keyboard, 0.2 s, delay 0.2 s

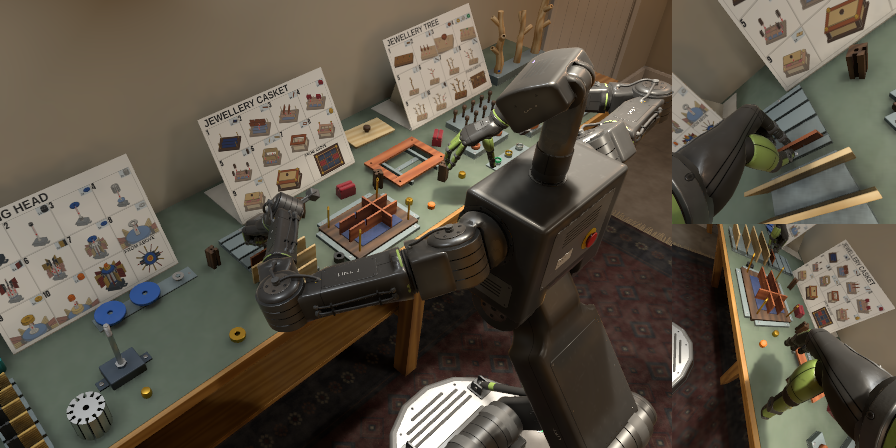R 354 997 1351, -1 100 1, -100 -1 -3, 96, tips 15 -12 123, 21 106 124, 4 106 125, -13 107 122, -28 104 102. L -182 1081 1121, 1 100 0, 71 -1 -70, 0, tips 15 -36 124, 16 -55 126, 6 -43 74, -10 -40 66, -21 -39 59. Base. Camera 1125, -1 67 75, 100 1 0

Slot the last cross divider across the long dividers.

L> thumb 1 -4 -2 index 1 5 -2 middle 0 0 -2 ring 0 0 -2
